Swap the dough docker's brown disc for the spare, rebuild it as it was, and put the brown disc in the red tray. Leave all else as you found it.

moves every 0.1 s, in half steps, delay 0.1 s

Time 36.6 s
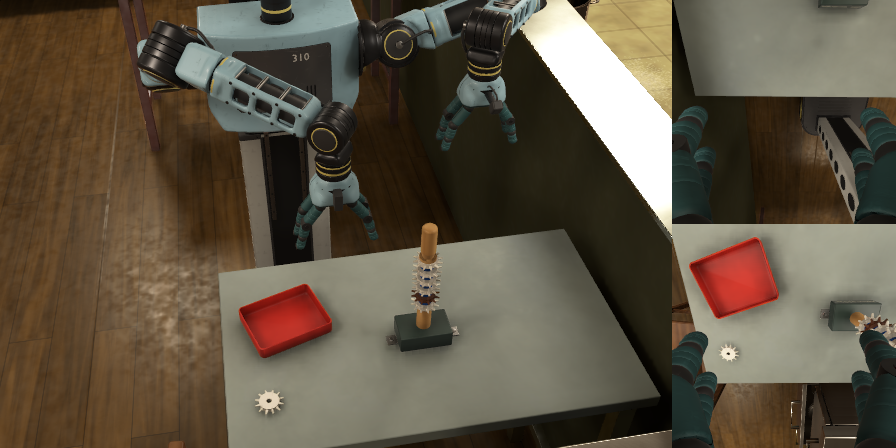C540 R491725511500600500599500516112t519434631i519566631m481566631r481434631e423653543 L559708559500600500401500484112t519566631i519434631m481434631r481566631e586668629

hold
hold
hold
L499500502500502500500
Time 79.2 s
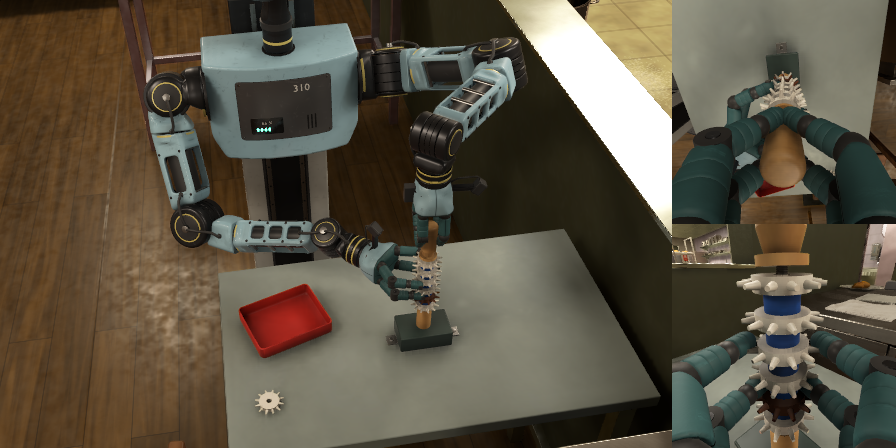C540 R532757509581500441441500419040t519471630i519528630m481517630r481482631e416766566 L533728508500600500527500404000t519505631i519494631m481494631r481506630e569679576

Ri501474491m501486495r501515494 L499496502500340500500
Rt500517495i501474491m501486495r501515494 L497496501500340500500e491480505
Ri501474491m501486495r501515494 L498498504500340500500
Ri501474491m501486495r501515494 L497496501500340500500
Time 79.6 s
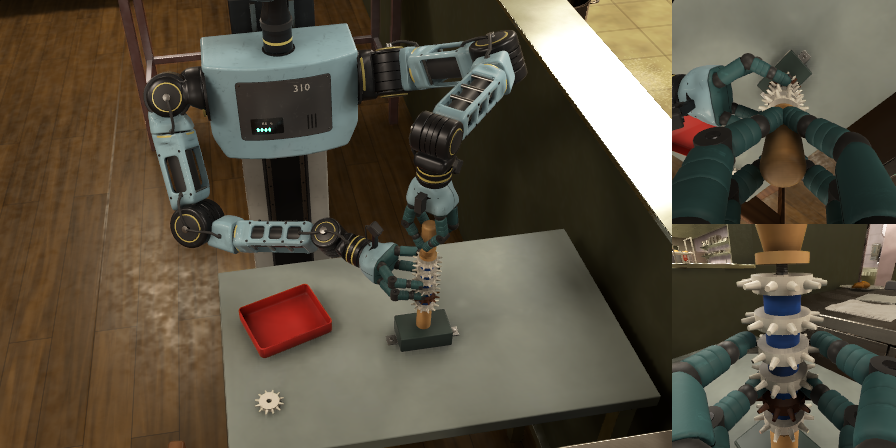C540 R532757509581500441441500419040t519472630i519528630m481517630r481482631e416766566 L533728508500600500592500461000t519505631i519494631m481494631r481506630e568676577

Ri501474491m501486495r501515494 L497496501500340500500
Ri501474491m501486495r501515495 L497496501500340500500e488478503
Ri501474491m501486495r502515495 L499496502500348500500
Ri501474491m501486495r502515495 L499496502500388500500
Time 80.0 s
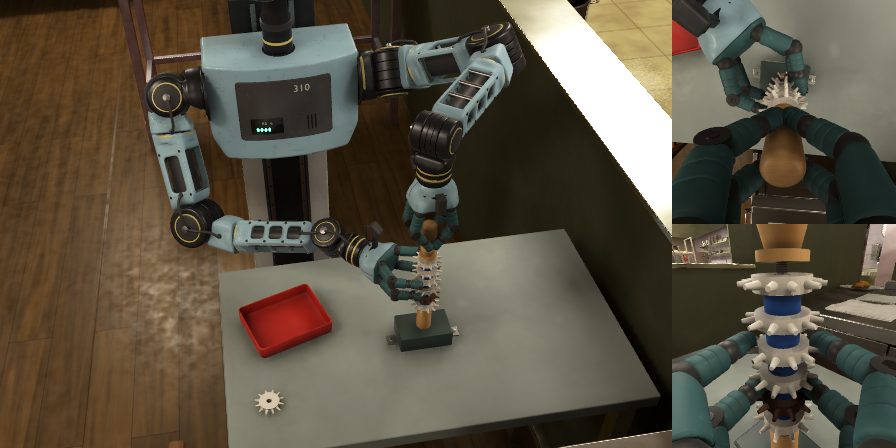C540 R532757509581500441441500419040t519472630i519528630m481517630r481482631e416766566 L533728508500600500589500546000t519505631i519494631m481494631r481506630e566673578

Ri501474491m502486495r502515494 L499498502500436500500
Ri501474491m502486495r502515494
Ri501474491m502486495r502515494
Ri502474491m502486495r502515494 L496498503
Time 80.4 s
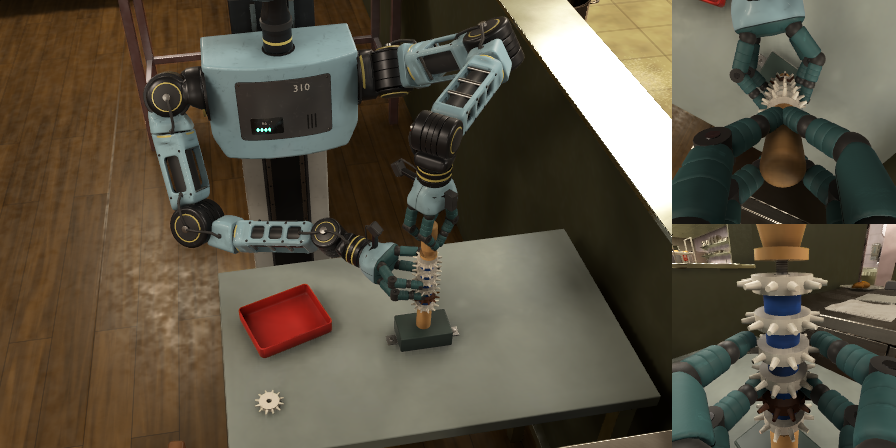C540 R532757509581500441441500419040t519472630i519528630m481517630r481482631e416766566 L533728508500600500573500569000t519505631i519494631m481494631r481506630e566672578

Ri502474491m502486495r502515494
Ri502474491m502486495r502515494
Ri502474491m502486495r502515495 L499492502
Ri502474491m502486495r502515495 L499482502
Ri502474491m502486495r502515494 L499470502
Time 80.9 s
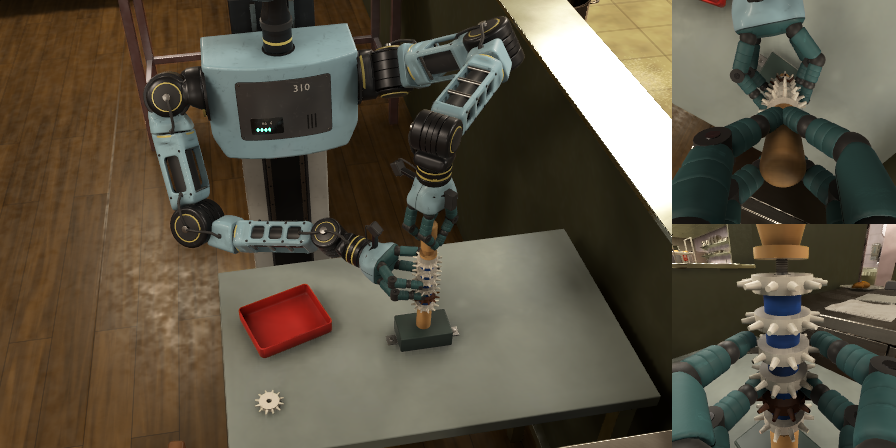C540 R532757509581500441441500419040t519472630i519528630m481517630r481482631e416766566 L533727509500600500573500569000t519505631i519494631m481494631r481506630e566672578

Ri502474491m502486495r502515494 L497458501
Ri502474491m502486495r502515494 L504456506500506500500
Ri502474491m502486495r502515494 L514460511500514500500
R497496501i502474491m502486495r502515494 L536474526500534500500
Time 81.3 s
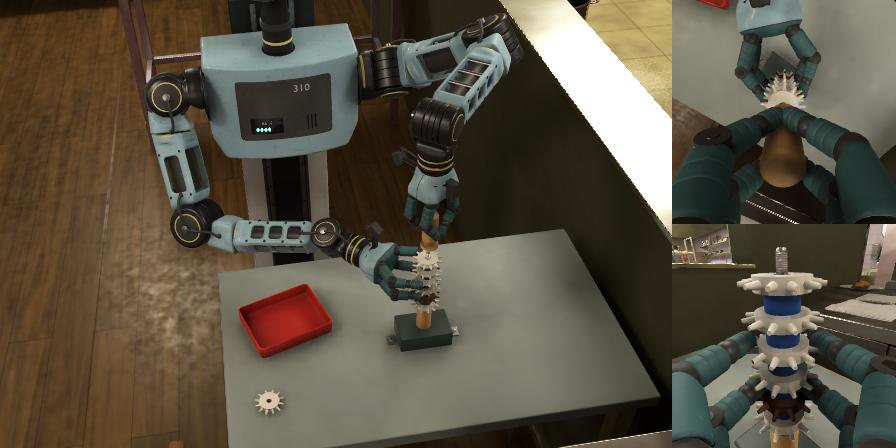C540 R532757509581500441441500419040t519472630i519528630m481517630r481482631e416766566 L534720509500600500575500567000t519505631i519494631m481494631r481506630e565670579

R499492502i502474491m502486495r502515494 L563492544500558500500
R499480502i502474491m502486495r502515494 L580520554500578500500
R499464502i502474491m502486495r502515494 L582554555500588500500
R497448501t499513497i502477493m502489496r502512496 L571584550501598498500e557554552
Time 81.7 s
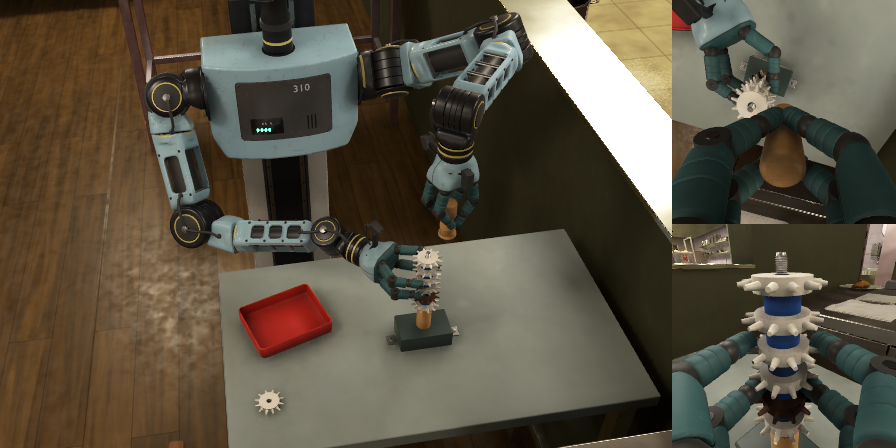C540 R532754509581500441441500419040t519472630i519528630m481517630r481482631e415765565 L545722516499600499593501536000t519505631i519494631m481494631r481506630e574675587

R497440501t499511498i501481495m501492497r502509497 L560602542501608498500e548556543
R497434501t499512497i501479494m501490496r502511496 L549614537501620498500e541558535
R499430502t499511498i501481495m501492497r502509497 L544626532501626498500e536562531
R499428502t500513497i501478493m501490496r502511496 L543640532500628500500e535574528
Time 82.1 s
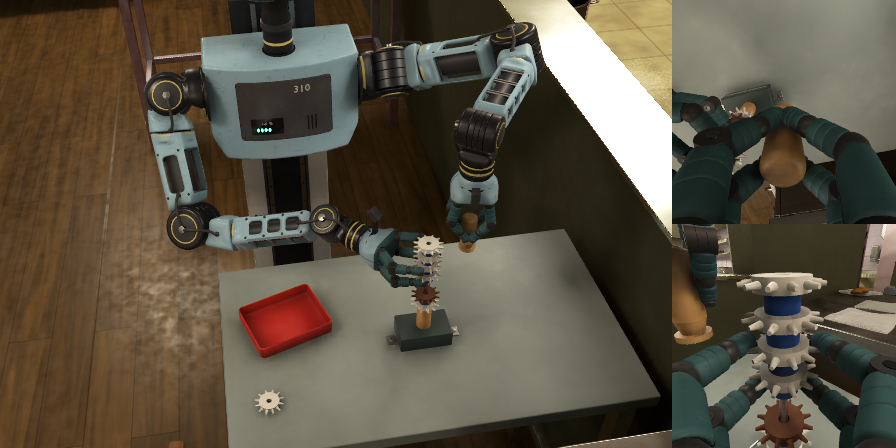C540 R532745509581500441441500419041t518471630i519528630m481518630r481482631e415762559 L555740522500600500596501474000t519505631i519494631m481494631r481506630e582684594

R499428502t500515496i501476492m501487495r502513495 L543650532500628500500
R497430501t500516495i501474491m501485494r502516494 L541646531500622500500
R497432501i501474491m501485495r502516494 L535634528498614499500
R496438503i501474491m501485495r502515494e506472469 L527610522498594499500e511550514
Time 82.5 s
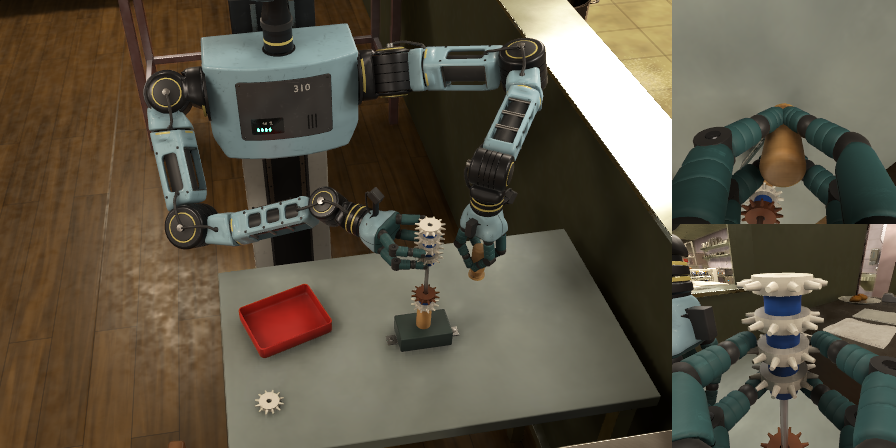C540 R532734509581500441441500419040t519472630i519528630m481517630r481482631e416757554 L562764526499600501558501418000t519505631i519494631m481494631r481506630e586695598

R497450501t499515496i501474491m501485495r502515494 L519584516498570499500
R496466503i501474491m501485494r502515494 L513560511498544499500
Ri501474491m501485494r502515494 L507546508
Ri501474491m501485494r502515494 L504540506
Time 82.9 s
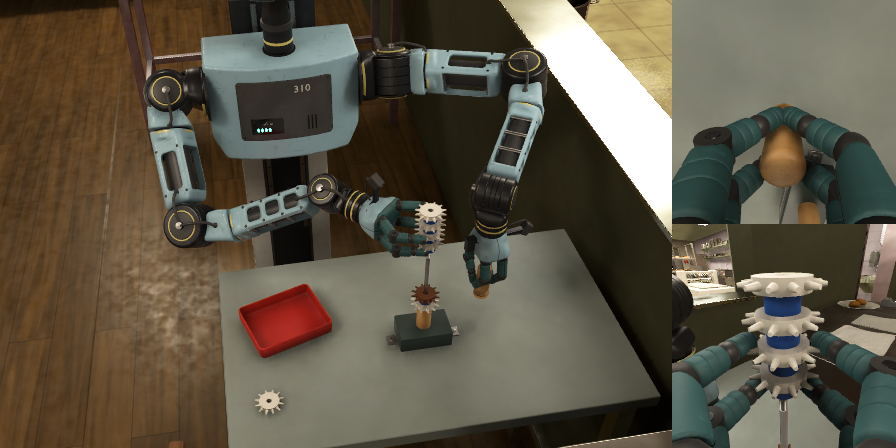C540 R532727509581500441441500419040t518472630i519528630m481517630r481482630e416754551 L565776528500600500529501404000t519505631i519494631m481494631r481506630e587701599

Ri501474491m501485494r502515494 L502538505
Ri501474491m501485494r502515494 L500536504
Ri501474491m501485494r502515494 L499532502
Ri501474491m501485494r502515494 L499526502
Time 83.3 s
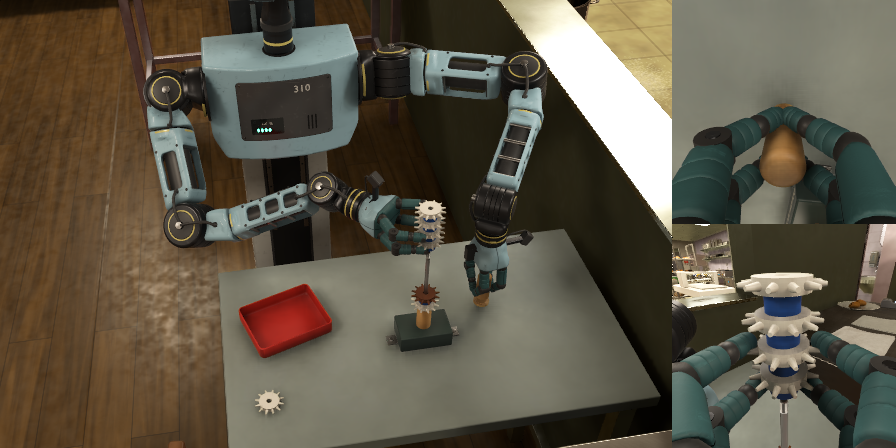C540 R532727509581500441441500419040t518472630i519528630m481517630r481482630e416754551 L565782529500600500528500404000t519505631i519494631m481494631r481506630e587702598

Ri501474491m501485494r502515494
R499498502i501474491m501485494r502515494
Ri501474491m501485494r502515494
Ri501474491m501485494r502515494
Ri501474491m501485494r502515494
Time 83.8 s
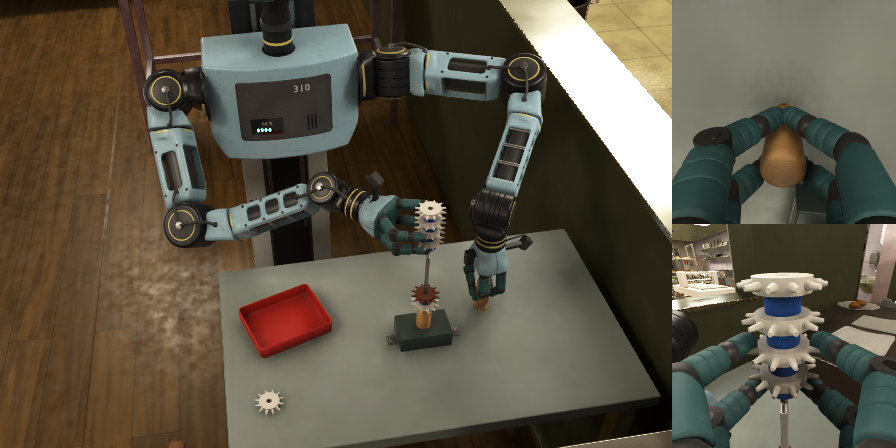C540 R532727509581500441441500419040t518472630i519528630m481517630r481482630e417754551 L565784529500600500529500404000t519505631i519494631m481494631r481506630e587703597

Ri501474491m501485494r502515494 Lt499486493i500523487m500521488
Ri501474491m501485494r502515494 L496504503t499494496i500513492m500512493r500489493
Ri501474491m501485494r502515494 L497510501t499511500i500494499m500493499r500508500
Ri501474491m501485494r502515494 L497514501t500522500i500480500m500480500r500521501
Ri501474491m501485494r502515494 L499516502t500523501i500477501m500477501r500523501
Ri501474491m501485494r502515494 L497514501t500517501i500476501m500477501r500521501
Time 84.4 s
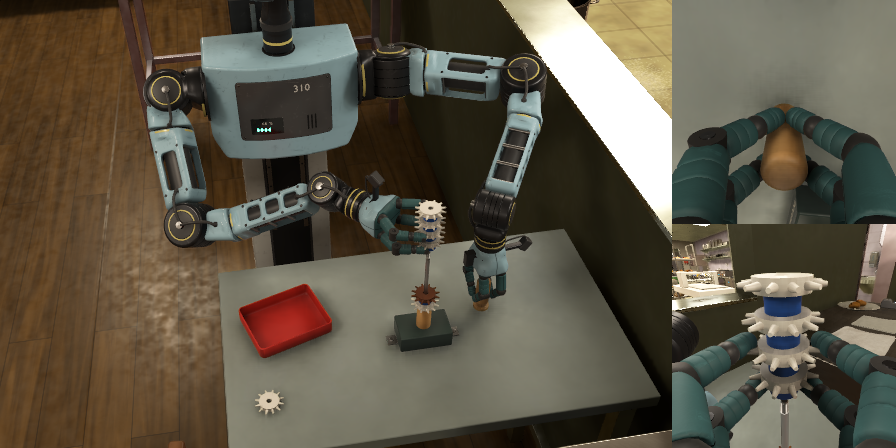C540 R532727509581500441441500419040t518472630i519528630m481517630r481482630e417754551 L565786529500600500529500404018t519519631i519485630m481484630r481516631e586703597

Ri501474491m501485494r502515494 L497508501t500506500i500489500m500490500r500509500
Ri501474491m501485494r502515494 Lt500501500i500497500m500498500r500502500
Ri501474491m501485494r502515494 Lt500499500i500502500m500502500
Ri501474491m501485494r502515494
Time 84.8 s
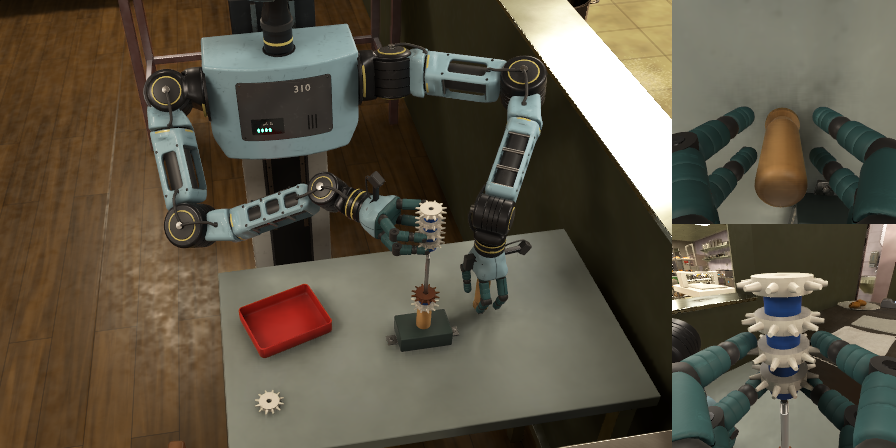C540 R532727509581500441441500419040t518472630i519528630m481517630r481482630e417754551 L565787529500600500528500404043t519529631i519470631m481471631r481529631e586703597

Ri501474491m501485494r502515494 Lr500499500
Ri501474491m501485494r502515494
Ri501474491m501485494r501515494
R493498501i501474491m501485494r501515494 L498492504t500512500i500488500m500489500r500512500
R485498499i501474491m501485494r501515494 L498482504
R470498497i501474491m501485494r501515494 L499460502m500490500r500510500
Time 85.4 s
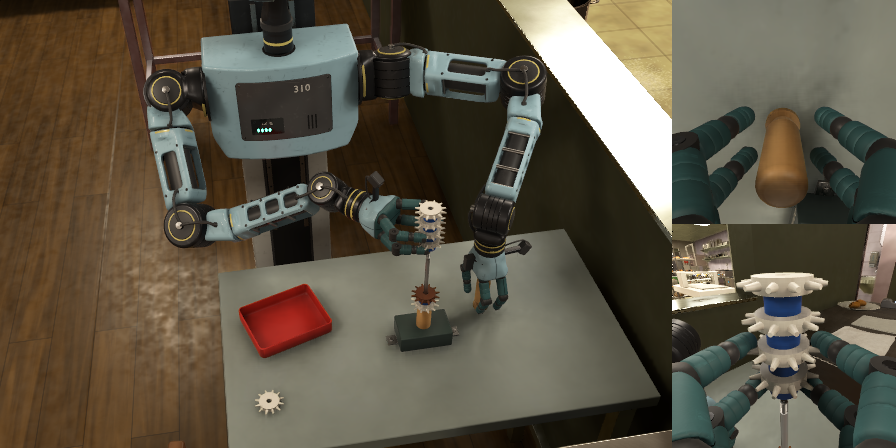C540 R532727509581500441441500419040t518472630i519528630m481517630r481482630e416754551 L565787529500600500529500404056t519537631i519465631m481465631r481536631e587703597

R452498494i501474491m501485494r501515494 L497434501
R431498491i501474491m501485494r501515494 L494412499
R409498487i501474491m501485494r501515494e414496490 L487402498498496499500
R392498484499500502500i501474491m501485494r501515494 L472402493488478503500
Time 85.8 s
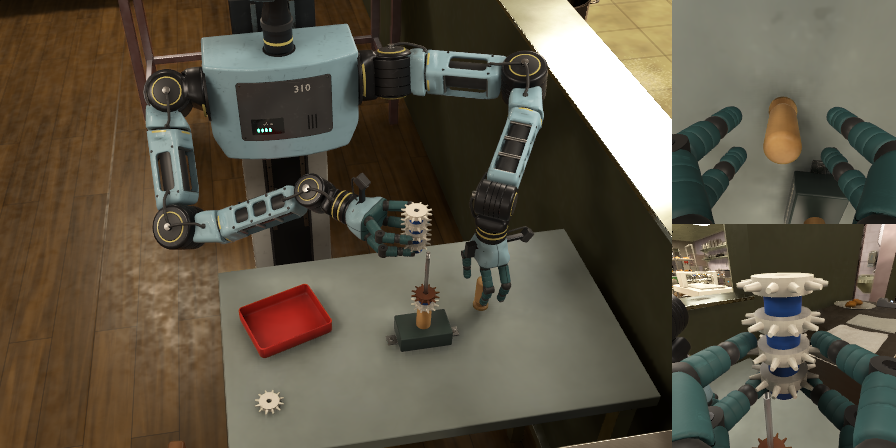C540 R523727507581500441441500419040t518472630i519528630m481517630r481482630e407755550 L565775529500600499529499404064t519540631i519460631m481460631r481540631e587701600

R382498483i501474491m501485494r501515494 L451410487470448508500
R377498483i501474491m501485494r501515494 L433420483455420516500
R377498483502500501500i501474491m501485494r501515494e377474512 L419424479446404525500e509502551
R375496482i501474491m501485494r501515494e375464515 L414432476443400535500
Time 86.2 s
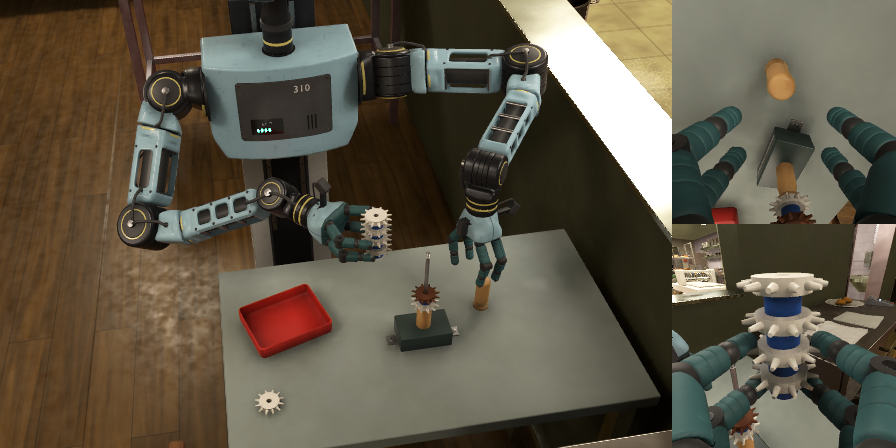C540 R504727505581501441441500419040t518472630i519528630m481517630r481482630e388753551 L556761525498598478561484422064t519540631i519460631m481460631r481540631e589701607

R374496480i501474491m501485495r501515495 L412442475444402542500
R374498480i501474491m501485495r501515495 L411464473445408549500
R374498480i501474491m501485494r501515495 L411490468450416554500
R374498481501500503500i501474491m501485494r501515495 L420510464459434549500
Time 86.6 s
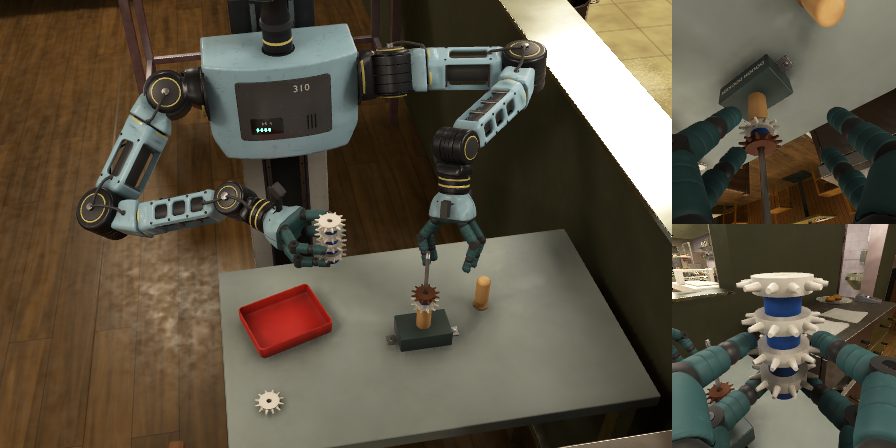C540 R484727501581501441441500419040t518472630i519528630m481517631r481482631e369746556 L542754520495585448594486469064t519540631i519460631m481460631r481540631e589702611

R374498481i501474491m501485494r501515494 L436520458471458537500
R374498481i501474491m501485494r501515494e395418561 L458522453483478521500e490488446
R374498481i501474491m501485494r501515494e405416568 L476520448
R377498483i501474491m501485494r501515494 L488518450
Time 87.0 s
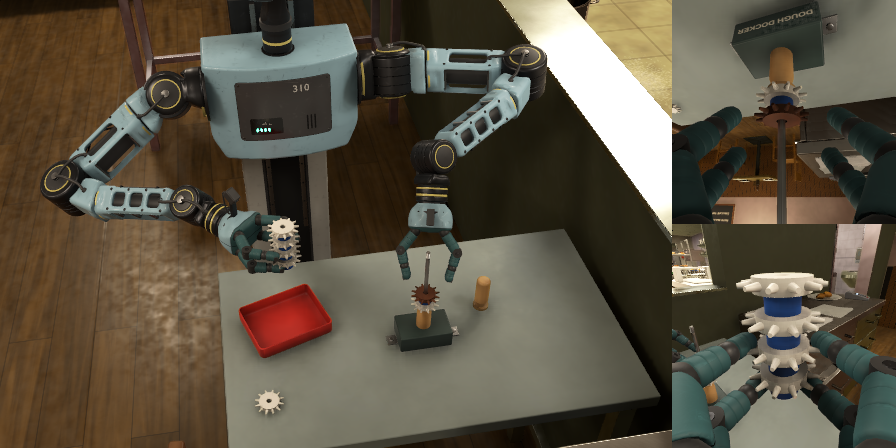C540 R463727498581503441441500419040t518472630i519528630m481517631r481482631e351734565 L533757512493577436599499489064t519540631i519460631m481460631r481540631e588701603

R380500482502500501500i501474491m501485494r501515494 L494514457
R389500482i501473491m501485494r501515494 L497510470
R403498485i501473491m501485494r501515494 L498504481
R425498490
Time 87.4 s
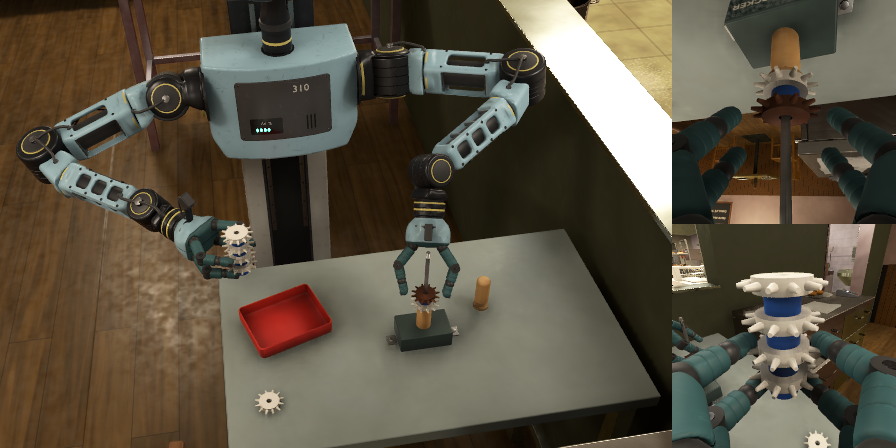C540 R445727495581503441441501419040t518472630i519528630m481517631r481482631e341722576 L532759506493577436599500489064t519540631i519460631m481460631r481540631e586700597

R447498495
R468498498 L501500503
hold
R493498501
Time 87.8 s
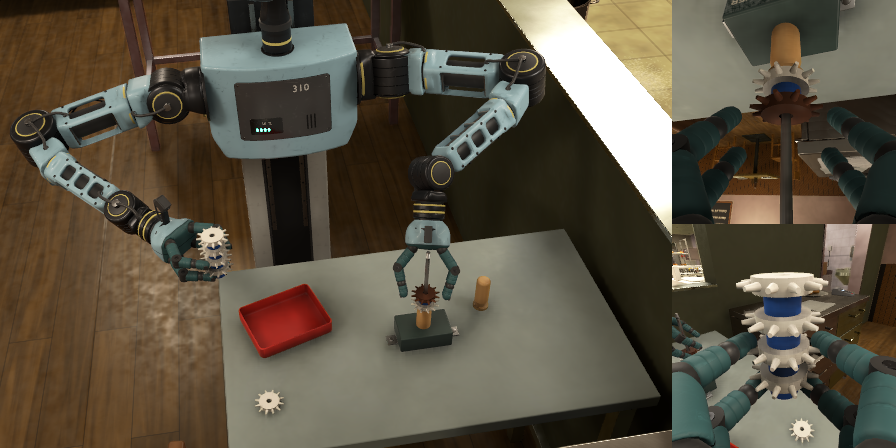C540 R438727494581504441441501419040t518472630i519528630m481517631r481482631e339718580 L532759506493577436599500489064t519540631i519460631m481460631r481540631e586700596

hold
hold
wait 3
L504498502
hold
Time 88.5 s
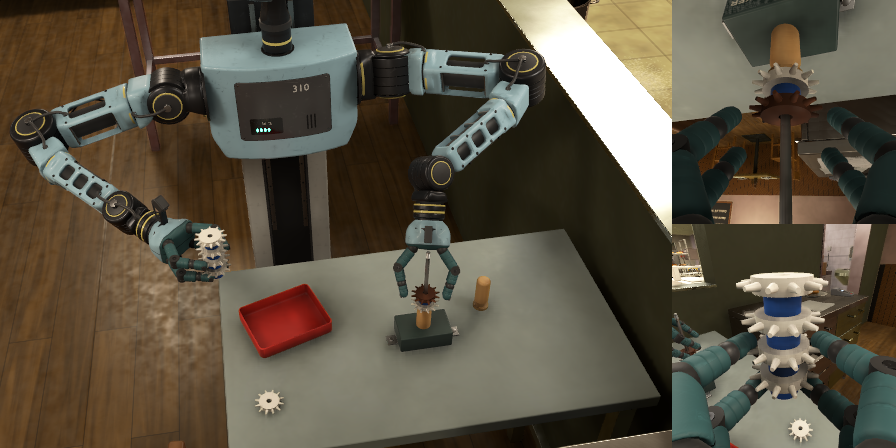C540 R438727494581503441441501419040t518472630i519528630m481517631r481482631e339718580 L532759506493577436599500489064t519540631i519460631m481460631r481540631e586700597

hold
hold
hold
Lt500488500i500512500m500512500r500489500
hold
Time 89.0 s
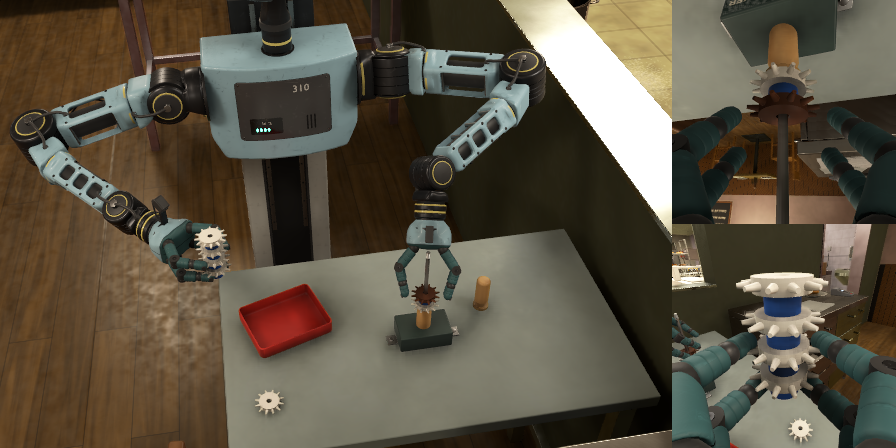C540 R438727494581503441441501419040t518472630i519528630m481517631r481482631e339718580 L533759506493577436599500489064t519540631i519460631m481460631r481540631e586700597

Lt500488500i500512500m500512500r500488500
Lt500488500i500512500m500512500r500488500
Lt500488500i500512500m500512500r500487500
Lt500487500i500513500m500513500r500487500
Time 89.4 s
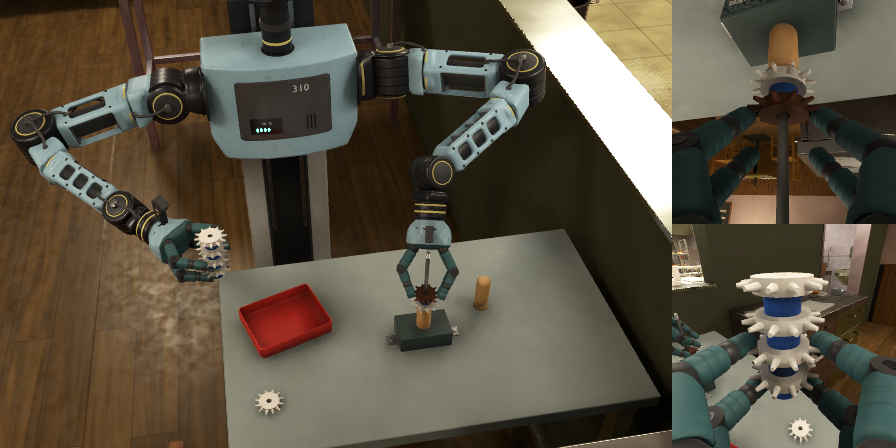C540 R438727494581503441441501419040t518472630i519528630m481517631r481482631e339718580 L533759506493577436599500489038t519526632i519472632m481475631r481525632e586700597

Lt500492499i500514499m500506500r500494500
Lt500490498i500509498m500505499r500495499
Lt500494498i500511498m500503500
hold
hold
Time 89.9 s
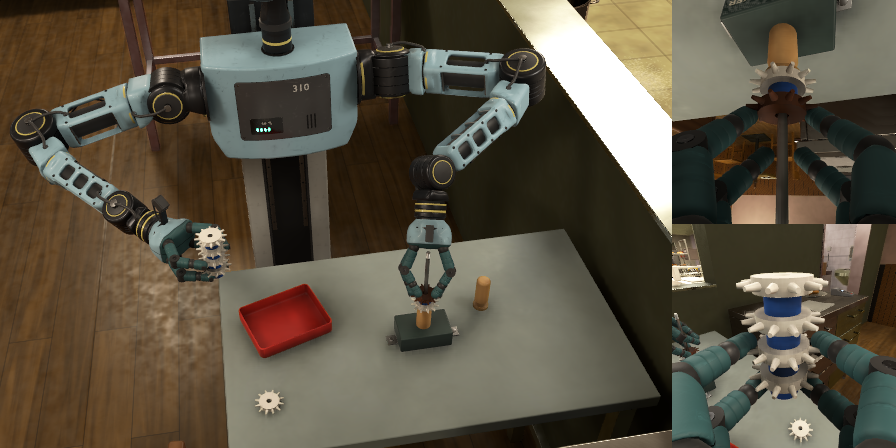C540 R438727494581503441441501419040t518472630i519528630m481517631r481482631e339718580 L533759506493577436599500489036t519524633i519473633m481486631r481515631e586700597

Lt500495498r500499500
hold
Lt500496499
Lt500494498i500510497m500504498r500497499
Lt500487496i500520493m500514494r500487495
Lt500481493i500530488m500522489r500479490
Lt500479492i500532486m500522488r500479489
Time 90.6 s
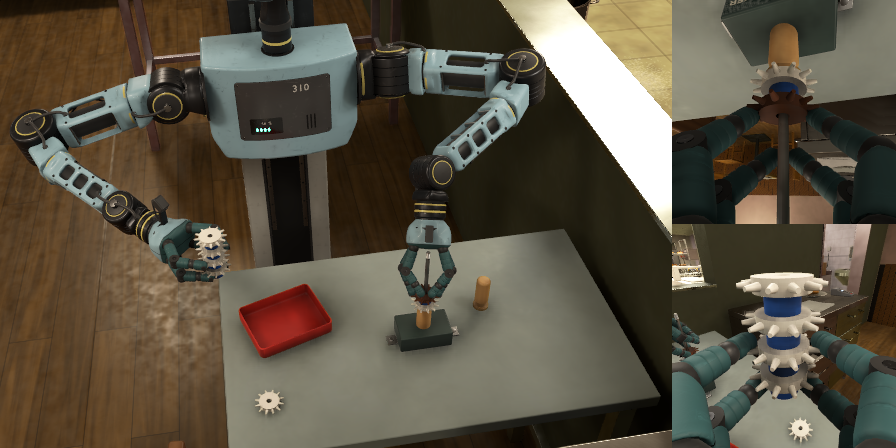C540 R438727494581503441441501419040t518472630i519528630m481517631r481482631e339718580 L533759506493577436599500489034t519524632i519474632m481495628r481507628e586700597

Li500532487m500517491r500484491
Lm500516491
Lt500485495i500524492m500509496r500491496
Lt500489497i500518495m500503499r500497499
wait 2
L501488503t500486496i500522493m500508496r500492496
L501472503t500485495i500523492m500509495r500491495
L499448502i500524491m500510495r500490495
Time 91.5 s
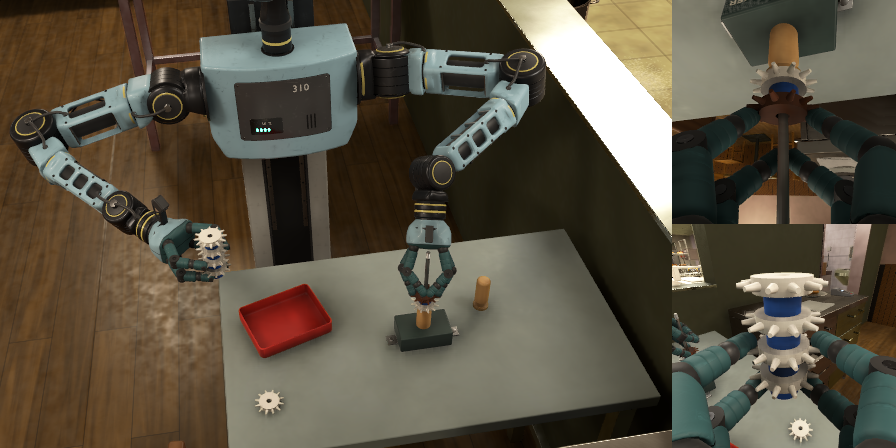C540 R438727494581503441441501419040t518472630i519528630m481517631r481482631e339718580 L533758506493577436599500489034t519524631i519474632m481495628r481507628e586700597

L499428502t500487496i500520493m500506497r500494497
L499418502t500489497i500518495m500503499r500497499
L500412500
L500412500e497472505
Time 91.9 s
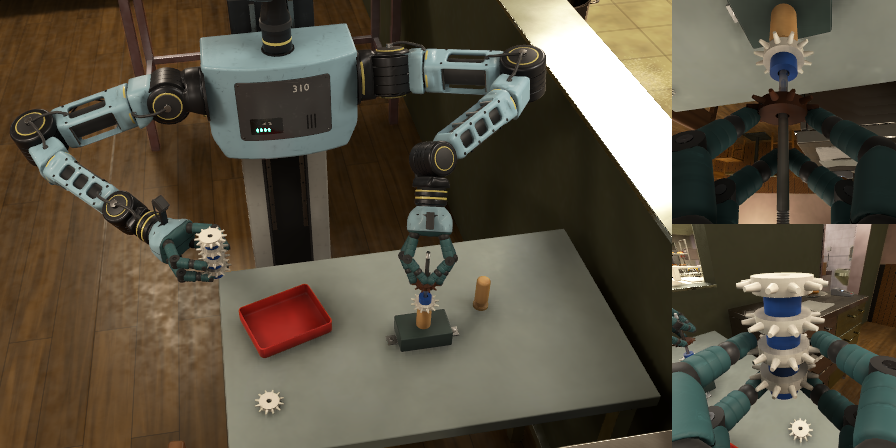C540 R438727494581503441441501419040t518472630i519528630m481517631r481482631e339718580 L533747506493577436599500489034t519524631i519474632m481495628r481507628e586697599

L502412501m500504498r500496498e496470505
L501412503
L499414502
L499414502
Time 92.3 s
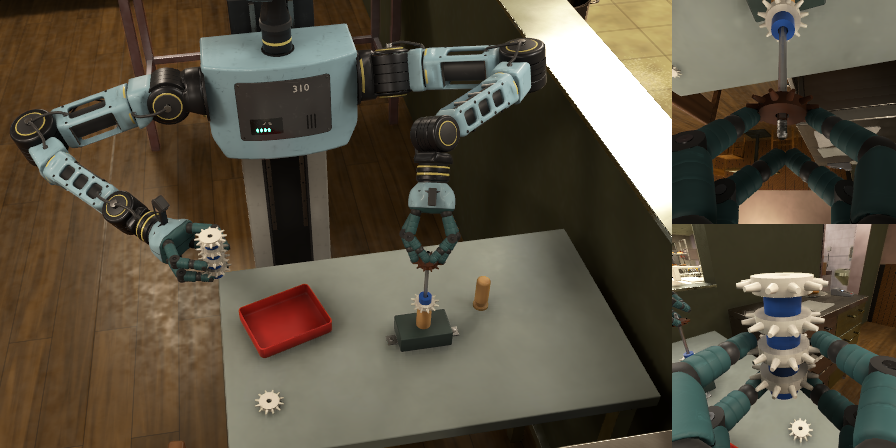C540 R438727494581503441441501419040t518472630i519528630m481517631r481482631e339719580 L533733506493577436599500489034t519524631i519474632m481495628r481508628e586693600

L492418503500502500500
L468442507503510499500
Rt500514497r501515494 L436476514505518498500
L398520518509528495500e476470453
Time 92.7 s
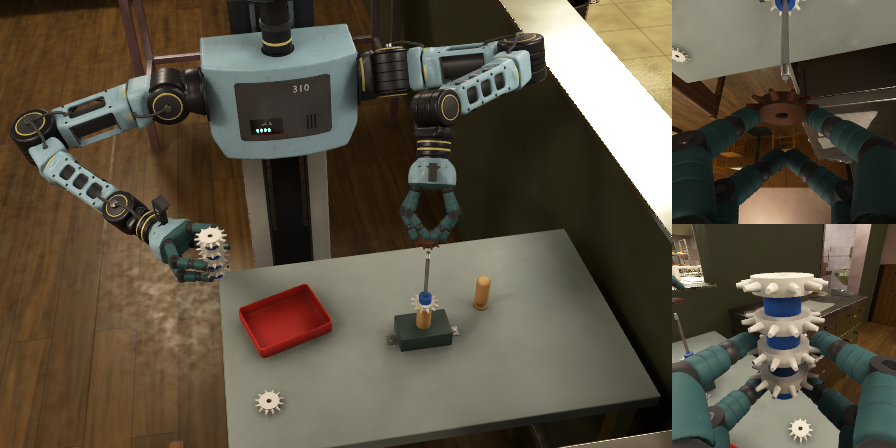C540 R438727494581503441441501419040t518472630i519528630m481517631r481482631e339719580 L531722506492577437599499487034t519524631i519474632m481495628r481508628e584689598

L372554521510536494500
L363580523510544494500
L362598525512550494500t500487496i500521493m500506497r500493497
L366610524511554496500t500485496i500523493m500509496r500491496
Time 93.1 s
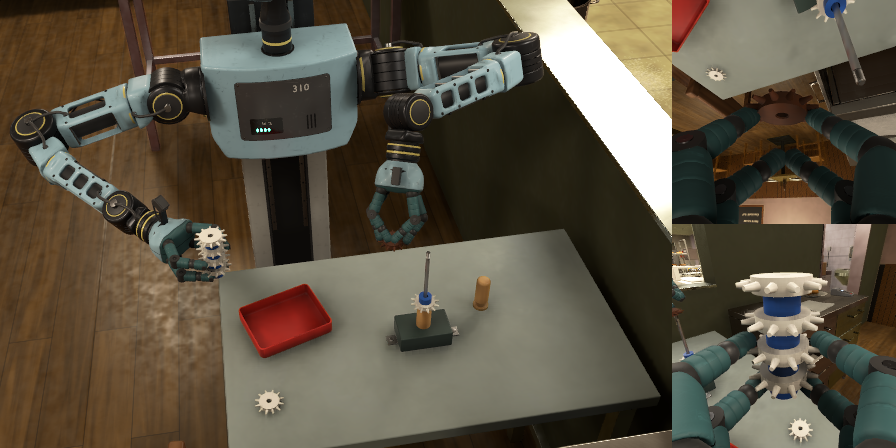C540 R438727494581503441441501419040t519472630i519528630m481517630r481482631e339719580 L511730509483581444595497468034t519524631i519474632m481495628r481508628e579686587

L369618524511556496500t500484495i500526491m500511494r500489494e449520411
L371622524510556498500t500482494i500528489m500513493r500487493e443528411
L373624523507556499500t500480493i500531488m500515491r500485492e436534412
L373626523505554503500i500532487m500516491r500484491e431548413
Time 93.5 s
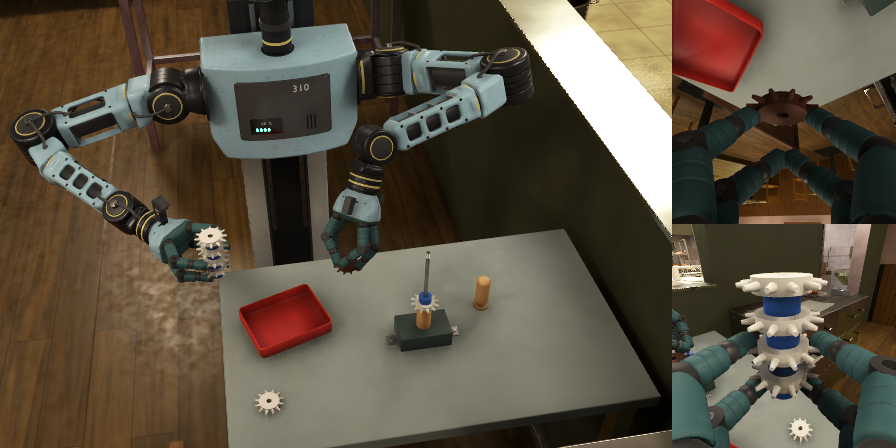C540 R438727494581503441441501419040t519472630i519528630m481517630r481482631e339718580 L489749513470585456581497441034t519524631i519474632m481496628r481507628e570689572

L378624523503552504500e425554420
L389618522502548505500
L406606519500542504500
L435584515500530504500
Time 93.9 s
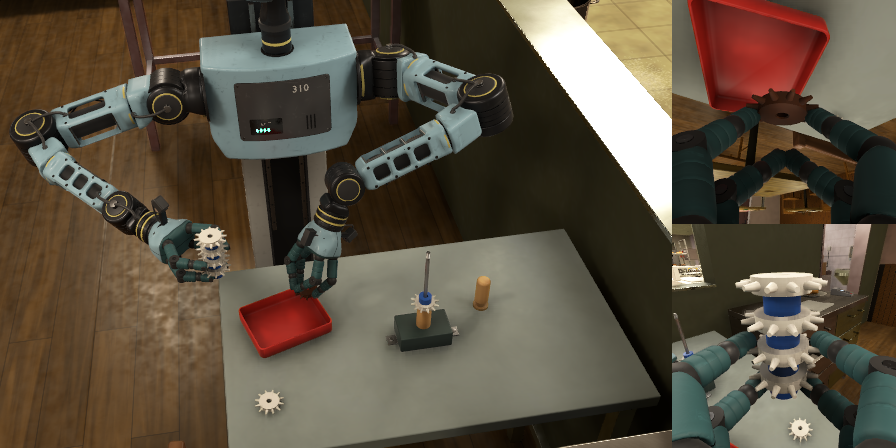C540 R438727494581503441441501419040t519472630i519528630m481517630r481482631e339719580 L470768516459585468561500421034t519524631i519474632m481496628r481507628e558698560

L462562510
L484538506
hold
Lt500485495i500524491m500509495r500491495
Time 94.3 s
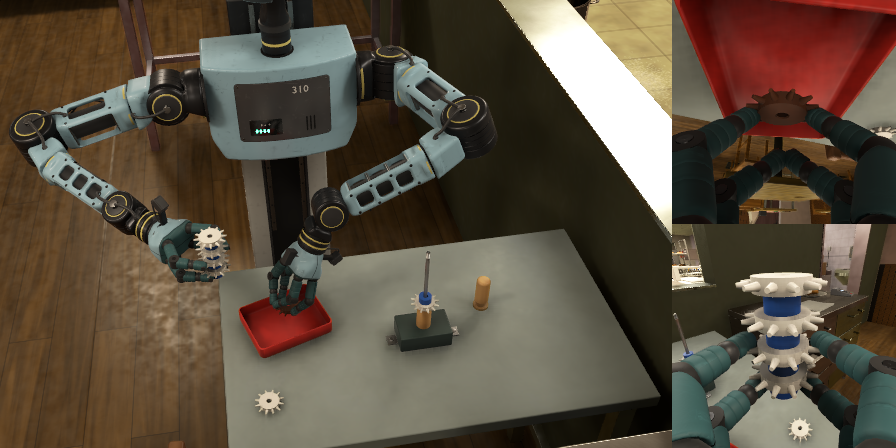C540 R438727494581503441441501419040t519472630i519528630m481517630r481482631e339719580 L463778517454585473553501415034t519524631i519474632m481496628r481507628e554703558

Lt500489497i500518495m500503499r500497499
hold
hold
L501510503498500499500
L501522503
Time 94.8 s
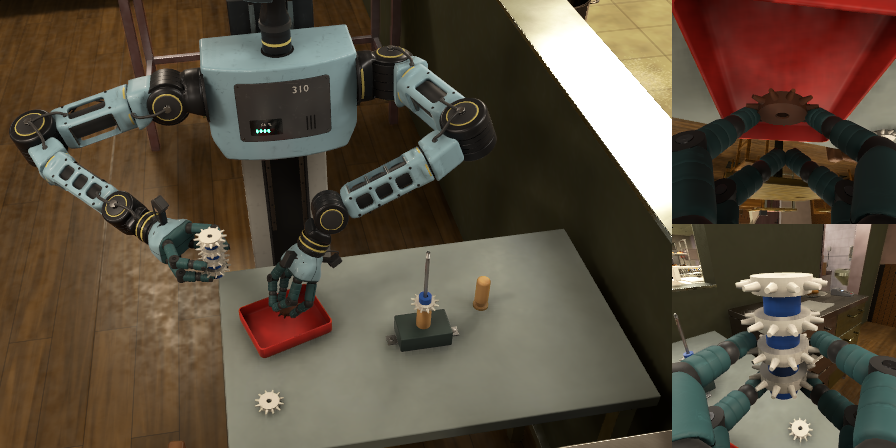C540 R438727494581503441441501419040t519472630i519528630m481517630r481482631e339719580 L463779517454585472553501415034t519524631i519474632m481495628r481508629e554703557

L498536504499502497500
L499542502e486518491
L499538502
L501530503
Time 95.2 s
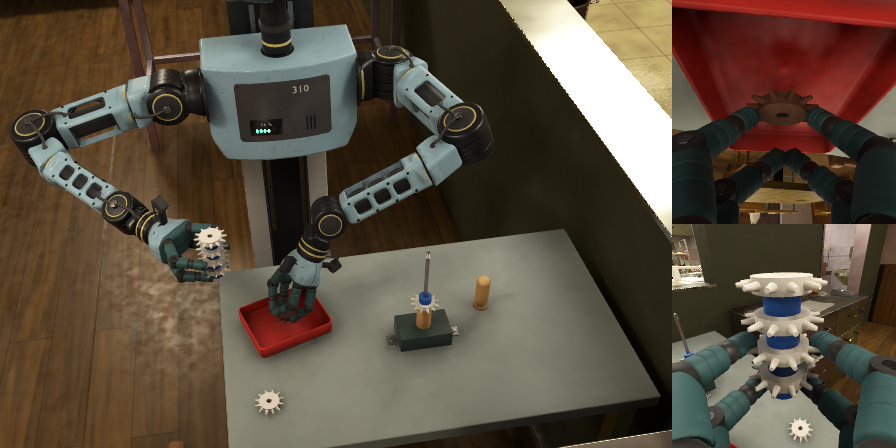C540 R438727494581503441441501419040t519472630i519528630m481517630r481482631e339718580 L462784517455585473552500415034t519524631i519474632m481495628r481508629e553706556

L503518504
hold
hold
L501500503
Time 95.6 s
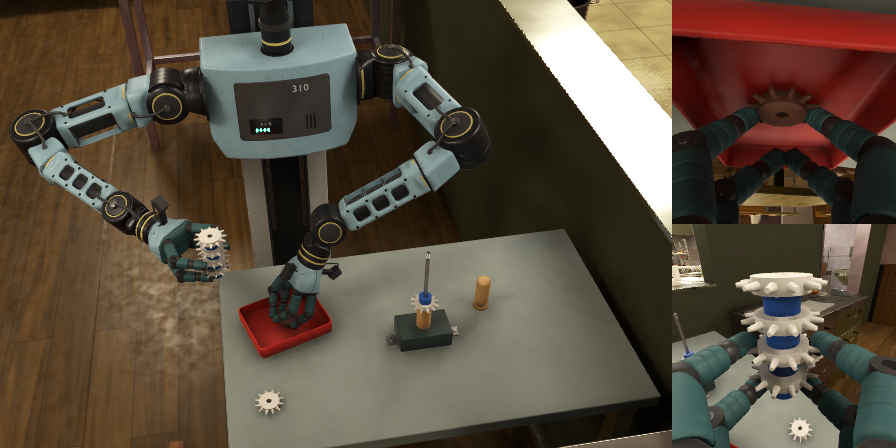C540 R438727494581503441441501419040t519472630i519528630m481517630r481482631e339718580 L463787517455585473552500414034t519524631i519474632m481495628r481508629e552708556

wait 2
L501498503t500495499i500509498m500502499r500498499
L501496503t499500500i500499500m500501500r500501500
L502492501t500502500i500498500m500498500r500502500
L502490501t500504500i500496500m500496500r500504500
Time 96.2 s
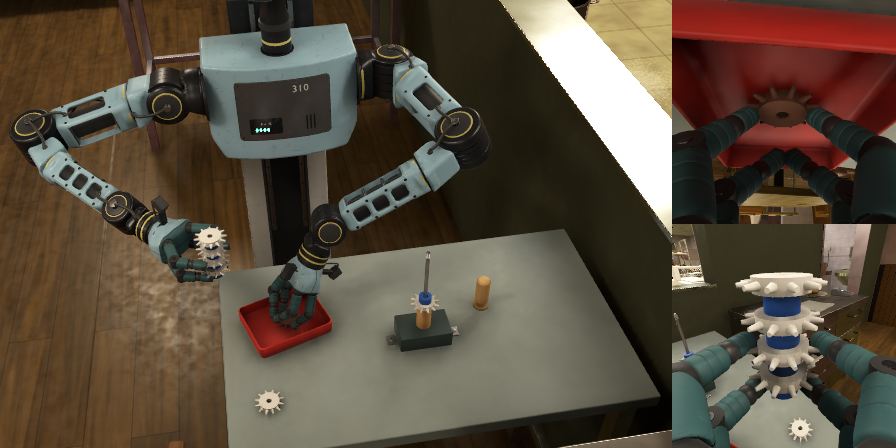C540 R438727494581503441441501419040t519472630i519528630m481517630r481482631e339718580 L463787518455585473552500415036t518525632i519473632m481495629r481509629e552707556

L502480501t501510499i500491499m500482501r500517501
L501468503t500523499i500479498m500468502r500529502
L500442500t500514500i500486499m500471502r500526502
L499422493t500506500i500494499m500480501r500518501e508458506
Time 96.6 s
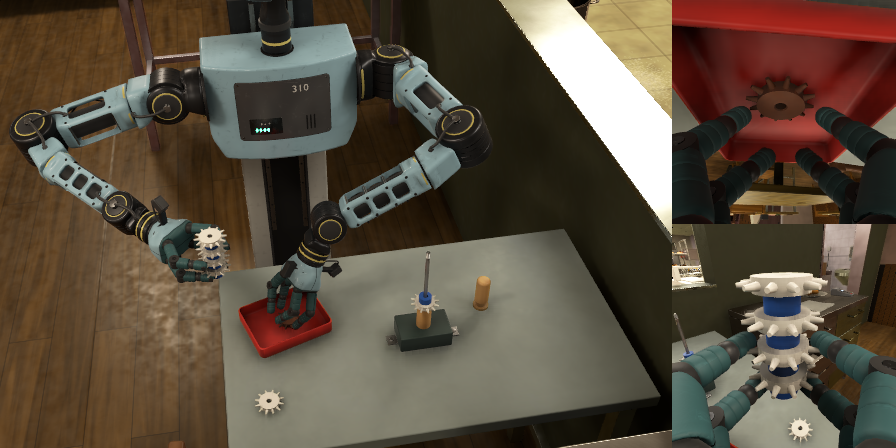C540 R438727494581503441441501419040t519472630i519528630m481517630r481482631e339718580 L463784517455585472552500415064t519540631i519460632m481474631r481528631e553705557

L498418459497486501500i500501500m500490500e496458500
L495428422495472502500t500498500e476466491
L495452382494456504500r500502500e454484480
L491474356490446506500i500501500
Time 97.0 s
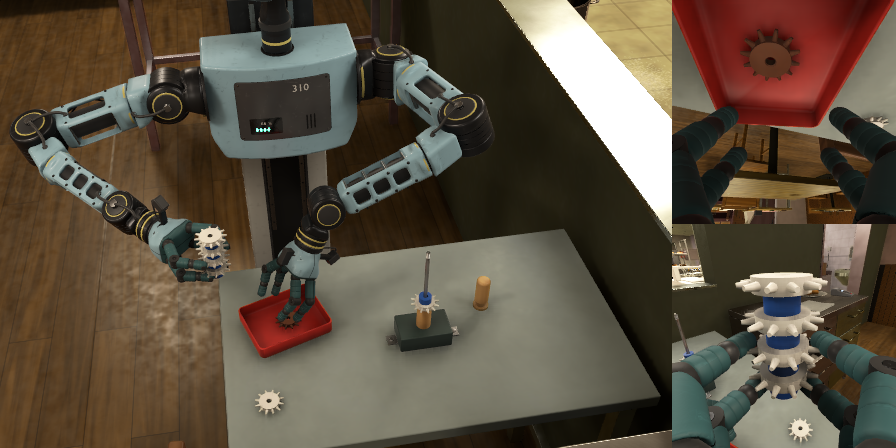C540 R438727494581503441441501419040t519472630i519528630m481517630r481482631e339719580 L462772510457584468559499419068t519542631i519458631m481460631r481540631e551699556

L492506345489440508500m500499500r500501500
L491532347486440511500
L493552366486444511500
L496560389486452511500
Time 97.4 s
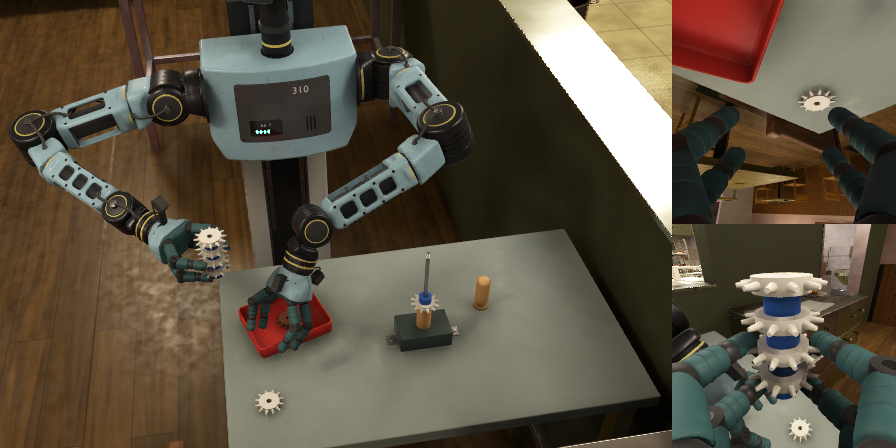C540 R438727494581503441441501419040t519472630i519528630m481517630r481482631e339719580 L460773485467581452581499442067t519541631i519458631m481459631r481540631e538705551

L498556426489468508500e435550487
L498546457
L501528480495492502500
hold
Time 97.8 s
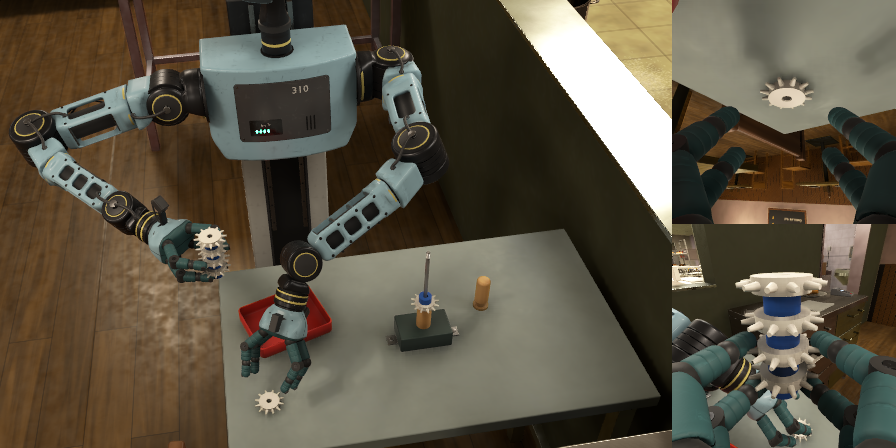C540 R438727494581503441441501419040t519472630i519528630m481517630r481482631e339719580 L460781472472577443590500457067t519541631i519458631m481459631r481541631e530712550

hold
hold
L501500503
hold
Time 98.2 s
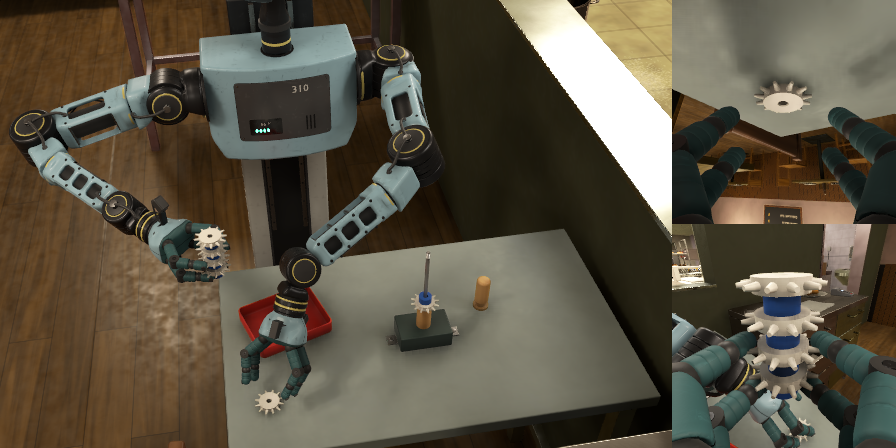C540 R438727494581503441441501419040t519472630i519528630m481517630r481482631e339719580 L460783472473577442591499458067t519541631i519458631m481459631r481541631e530712550

L500502500
L496504494
L492512485
L489520477
L490526475
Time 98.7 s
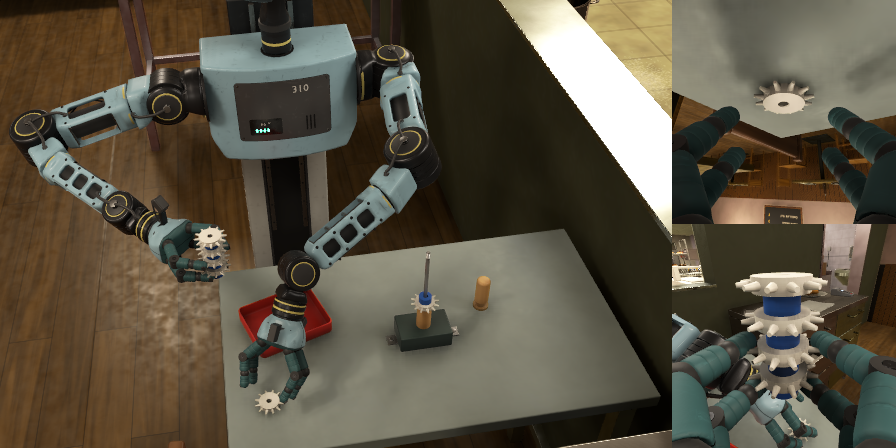C540 R438727494581503441441501419040t519472630i519528630m481517630r481482631e339719580 L459785469473577442591499458067t519541631i519458631m481459631r481541631e527714549

L493526483
L495522491
hold
hold
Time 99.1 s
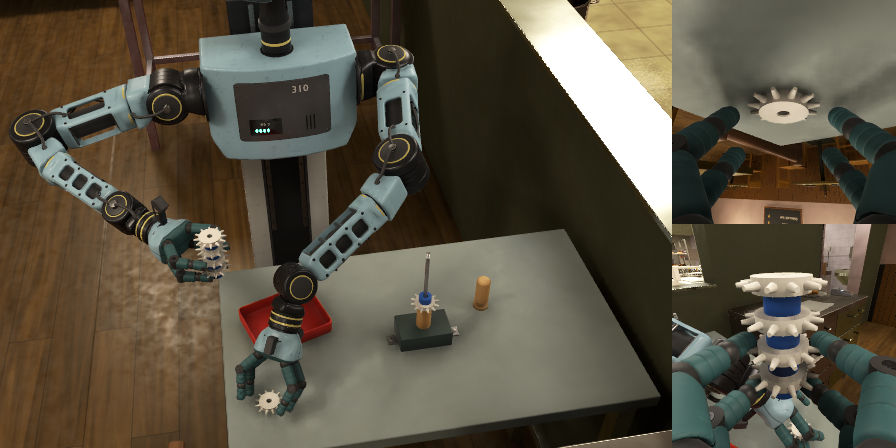C540 R438727494581503441441501419040t519472630i519528630m481517630r481482631e339719580 L457788467473577442591500458067t519541631i519458631m481459631r481541631e523718550

L501500503500500500500
hold
hold
Ri501474490m501485494r501515494 Lt500494500i500506500m500506500r500494500
